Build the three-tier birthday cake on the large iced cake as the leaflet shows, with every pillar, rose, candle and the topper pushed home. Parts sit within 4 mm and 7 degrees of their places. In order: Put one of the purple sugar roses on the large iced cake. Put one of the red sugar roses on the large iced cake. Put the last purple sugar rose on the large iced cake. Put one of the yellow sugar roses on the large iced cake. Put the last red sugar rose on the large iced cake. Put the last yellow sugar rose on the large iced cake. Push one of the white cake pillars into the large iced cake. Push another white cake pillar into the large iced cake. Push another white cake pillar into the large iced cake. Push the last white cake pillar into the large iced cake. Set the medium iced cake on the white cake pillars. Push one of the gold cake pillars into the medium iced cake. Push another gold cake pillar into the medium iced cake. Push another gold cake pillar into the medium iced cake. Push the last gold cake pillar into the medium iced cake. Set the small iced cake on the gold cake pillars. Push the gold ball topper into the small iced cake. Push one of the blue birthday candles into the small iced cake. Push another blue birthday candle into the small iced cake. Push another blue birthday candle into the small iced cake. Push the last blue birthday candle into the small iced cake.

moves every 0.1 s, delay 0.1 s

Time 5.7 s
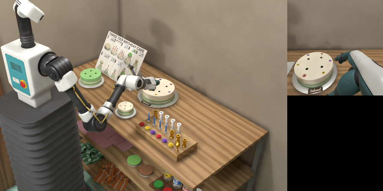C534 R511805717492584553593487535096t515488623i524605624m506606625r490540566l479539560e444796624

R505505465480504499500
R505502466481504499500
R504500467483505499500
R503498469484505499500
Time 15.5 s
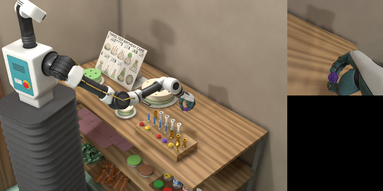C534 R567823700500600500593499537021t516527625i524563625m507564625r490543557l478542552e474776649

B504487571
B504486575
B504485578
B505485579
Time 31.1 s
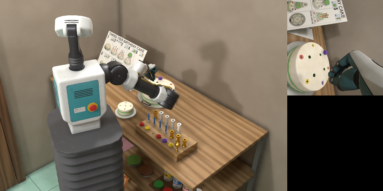C534 R520807749545588514503483598000t515541624i524550625m507550625r490540562l479539556e536773647

R537520543495490501500
R537521539495490502500
R536521535495491502500
R534520530495492502500
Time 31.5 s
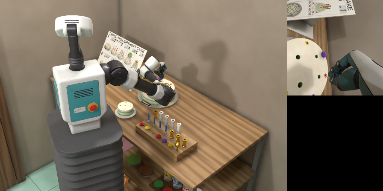C534 R535815767542590513490490599000t515541624i524550625m507550625r490541561l479540555e530774657

R529519524494493502500
R522517518495494502500
R515515513496495502500
R508511507497497502500
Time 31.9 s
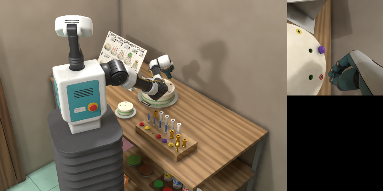C534 R547822778538592509481498598000t515541624i524550625m507550625r490541561l479540555e521774670

hold
hold
hold
hold
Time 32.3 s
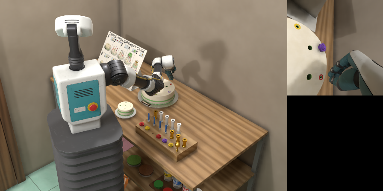C534 R549825780536593508478500598000t515541624i524550625m507550625r490541561l479540555e517772676

hold
hold
R499498498
R499498497
hold
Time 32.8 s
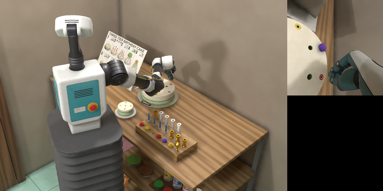C534 R549826779536593508478500598000t515541624i524550625m507550625r490541561l479540555e517773675

hold
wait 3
R499497498
hold
hold
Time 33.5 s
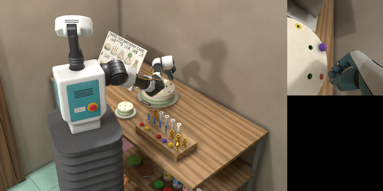C534 R549825779536593508478500598000t515541624i524550625m507550625r490541561l479540555e517773675

hold
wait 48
B501501497
B507502486
B515505468
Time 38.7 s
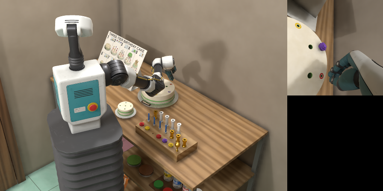C534 R550825779536593508479500598000t515541624i524550625m507550625r490541561l479540555e517773675

B522507453
B524508448
B521507456
B513505472
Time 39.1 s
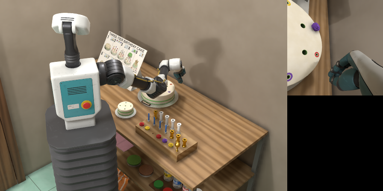C534 R567825768537593502493500600000t515541624i524550625m507550625r490541561l479540555e520773669

hold
hold
hold
hold
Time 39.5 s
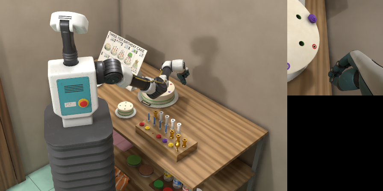C534 R570825766537593502495500600000t515541624i524550625m507550625r490541561l479540555e521772669

hold
R497498501
hold
hold
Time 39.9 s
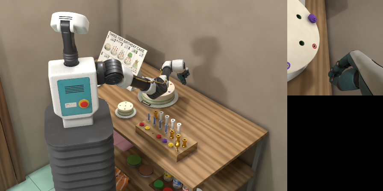C534 R570825766537593502495500600000t515541624i524550625m507550625r490541561l479540555e520773669

hold
hold
hold
hold
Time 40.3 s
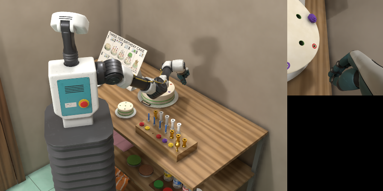C534 R570825766537593502495500600000t515541624i524550625m507550625r490541561l479540555e520773669

R492496490501504501500
R485494480502509502500t500498500i500504501m500504501r500500501l500500501
R477494469502513503500t500484501i501517502m501513501r500500502l500500502
R472494462503516504500t500476501i501528501m502530502
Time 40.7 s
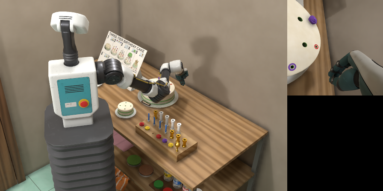C534 R565824760535594500505498600004t515537625i524556626m507555626r491541562l479540556e526774658

R467494457503519504500t500475499i501524499m499523499r500500502l500500502
R464495455504521505500i499516498m499517498r500500502
R463496454504522505500t500493499l500500502
R463496453504522506500r499500502
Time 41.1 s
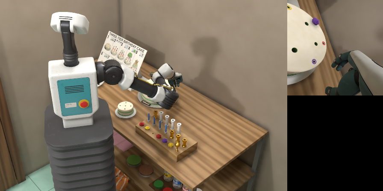C534 R551823742528596497532494594053t515513624i524581625m507581625r491541564l478540558e537768640

R463496454503522506500l500499501
R464496454503522506500
R464497454503522505500
R464497454503522505500
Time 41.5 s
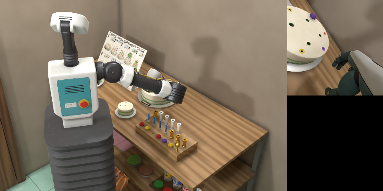C534 R537822723520598495559492580055t515512624i524582625m507582625r490541566l478539559e545753634

R465497455503522505500
R466497457502521505500
R467498458502520505500
R466499458503519505500
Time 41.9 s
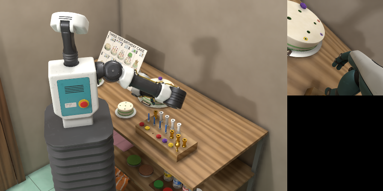C534 R523821705511599495580494560055t515512624i524582625m507582625r490541566l478539559e539765623

R466499458503519504500
R466499459502520504500
R468500462502518504500
R472501467502516504500
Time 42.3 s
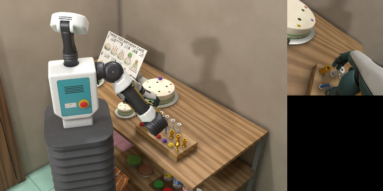C534 R512821690505600498592497539055t515512624i524582625m507582625r490541566l478539559e520785609

R477501473502513503500
R481501479501510502500
R487502487500507502500
R493501495500503501500
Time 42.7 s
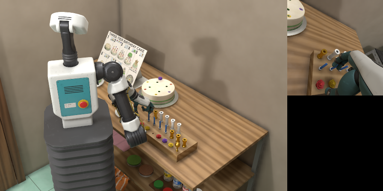C534 R503822679500600500597500522055t515512624i524582625m507582625r490541566l478539559e493797598

hold
R499499500
hold
R498502501t500505500i500495500m500495500
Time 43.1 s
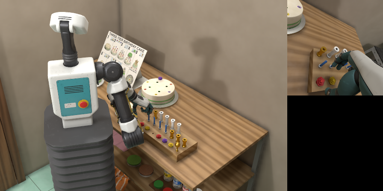C534 R503822678500600500598500522055t515512624i524582625m507582625r490541566l478539559e493797597

R498514502
R498526502t500505500i500495500m500495500
R498530501t500504500i500495500m500495500
R498528501t500504500i500495500m500496500
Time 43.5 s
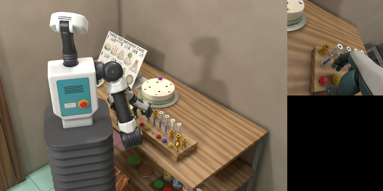C534 R503831679500600500598500522043t515518624i524576625m507576625r490541566l478539559e490796595

R498525501t500504500i500496500m500496500
R499521501t500504500i500496500m500496500
R499516501t500504500i500496500m500496500
R499510501t500504500i500496500m500496500
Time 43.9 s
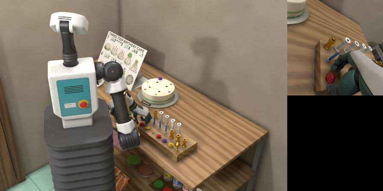C534 R503839679500600500598500522034t515522624i524571625m507571625r490541566l478539559e488796594

R499505501t500504500i500496500m500496500
Rt500504500i500496500m500496500
Rt500504500i500496500m500496500
Rt500504500i500496500m500496500
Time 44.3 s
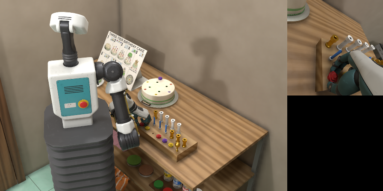C534 R503841679500600500598500522024t515526624i524566625m507566625r490541566l478539559e488796593

Rt499500500i500495500m499500500
Rt500504499i499499500m500499500l501500500
Rt501509498i499498499m500497499r500500498l501500499
Rr500500497l501500497
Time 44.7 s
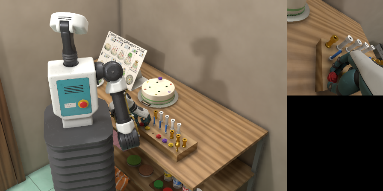C534 R503841679500600500598500522023t515527625i524564626m506565625r490541566l479539559e488796593

Rt501506499
R499499502r500500497l501500498
Rr500500497l500500498
R499499502l500500498
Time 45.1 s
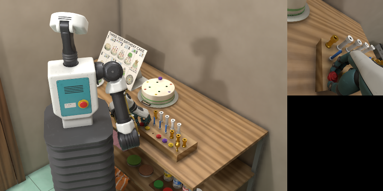C534 R503841679500600500598500522022t515528625i524564625m507565625r490540562l479539556e488796594

Rt501507498r500501497l500501498
hold
Rt501508498r500501498l500501498
R499493501i499497499r500501498
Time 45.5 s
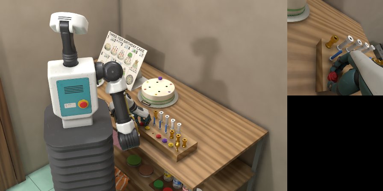C534 R503841679500600500598500522022t515528624i524564625m507565625r490541559l478541553e488797594

R499485501i499496499m499496499l500501498
R499475501r500501498
R498469501
R498470501
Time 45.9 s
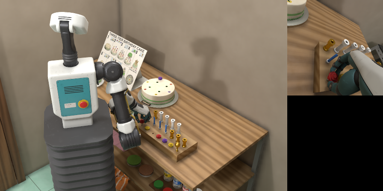C534 R503835679500600500598500522021t515528624i523564625m506564625r490542557l478542551e489796594

R498477501
R499486501
hold
hold
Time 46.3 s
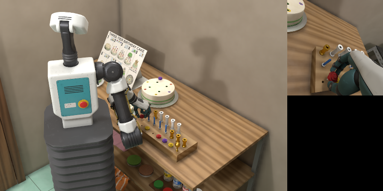C534 R503827679500600500598500522021t515528624i523564625m506564625r490542556l478542551e491797597

hold
B504502500
B514509500
B527516499
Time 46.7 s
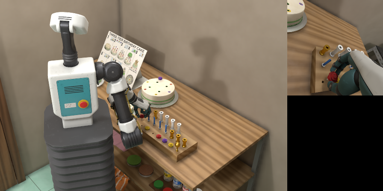C534 R502827680500600500598500522021t515528624i523564625m506564625r490542556l478542551e489797599

R494498504 B536521498
B539523498
R497499502 B534521499
B522513500
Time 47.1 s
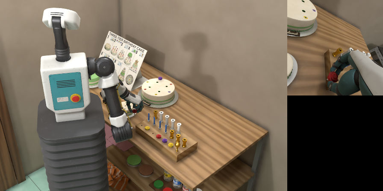C534 R488827695500600500598500521021t515528624i523564625m506564625r490542556l478542551e476797611

hold
hold
hold
hold
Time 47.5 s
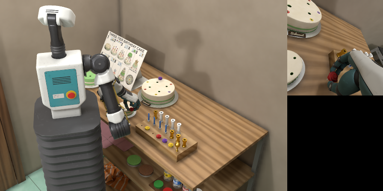C534 R489827694500600500598500521021t515528624i523564625m506564625r490542556l478542551e477796612

hold
hold
hold
hold
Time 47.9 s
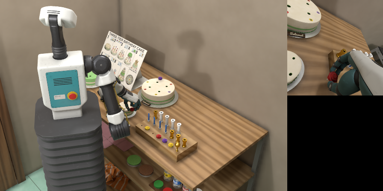C534 R487827696500600500598500521021t515528624i523564625m506564625r490542556l478542551e475797613

hold
hold
hold
R502495507500499500500
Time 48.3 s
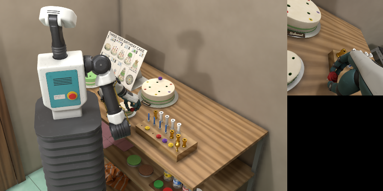C534 R488827695500600500598500521021t515528624i523564625m506564625r490542556l478542551e476797612

R507492514500498500500
R516490524500496500500
R522491531500494500500
R528492538500493500500
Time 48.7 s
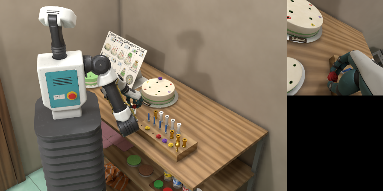C534 R494824703500600500596500527021t515528624i523564625m506564625r490542556l478542551e493792621

R530494542500493500500t500508498r500501499
R532495546500492499500
R533495548500492499500
R533495549500491500500
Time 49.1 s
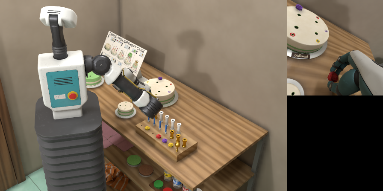C534 R505823719500600500593500536021t515528624i523564625m506564625r490543556l478542551e514778634

R533496548500491500500
R534497549500491500500
R534498548501491500500
R534499548501491500500
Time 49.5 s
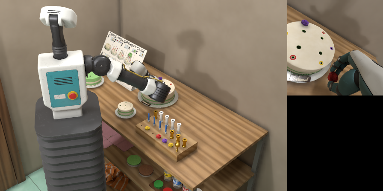C534 R521822740499600499588501548021t515528624i523564625m506564625r490543556l478542551e524766651

R535500548501491499500
R534501548501491499500
R534502548500491499500
R532503546500492499500
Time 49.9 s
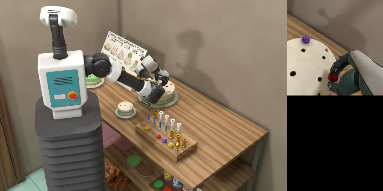C534 R536822760499600500582501558021t515528624i523564625m506564625r490543556l478542551e514775664

R529504542501492499500
R524504536501493499500
R520505530500494499500
R514506523500495499500
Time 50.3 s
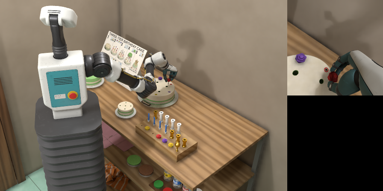C534 R546823774499600500577501564021t515528624i523564625m506564625r490543556l478542551e507777677

R509507516500496498500
R503506508
hold
hold
